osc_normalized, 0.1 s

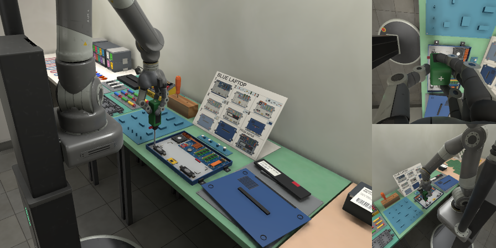R 376 84 204, 6 3 -100, 100 4 6, 35, tips 0 -19 173, 30 14 175, 0 39 178, -30 0 176. Base. Camera -224 -868 737, 56 68 -47, 79 -61 5

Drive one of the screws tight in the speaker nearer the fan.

[0.001, 0.000, 0.015, 0.000, 0.000, 0.000, 0.74, 0.000, 0.000, 0.000, 0.000, 0.000, 0.000, 0.000, 0.000, 0.000, 0.000, 0.000, 0.000, 0.000, 0.000, 0.000]
